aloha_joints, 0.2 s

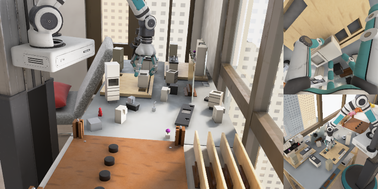R joints -51 31 113 0 36 34, 365 374 77, -1 -1 -100, 96 28 -1, 69, tips 0 -43 147, 113 -37 129, 25 34 147, -25 34 147, -109 -35 133. Torso joints 762. Base. Camera 851 -969 518, -32 87 -37, 93 36 4
[-0.883, 0.549, 1.976, 0.008, 0.627, 0.587, 0.44, 0.000, -0.043, 0.147, 0.113, -0.037, 0.129, 0.025, 0.034, 0.147, -0.025, 0.034, 0.147, -0.109, -0.035, 0.133, 0.762, 0.000, 0.000, 0.000]

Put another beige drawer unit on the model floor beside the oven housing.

[-0.881, 0.531, 1.976, 0.007, 0.646, 0.586, 0.44, 0.000, -0.043, 0.147, 0.112, -0.037, 0.129, 0.026, 0.035, 0.146, -0.026, 0.035, 0.147, -0.111, -0.036, 0.131, 0.762, 0.000, 0.000, 0.000]
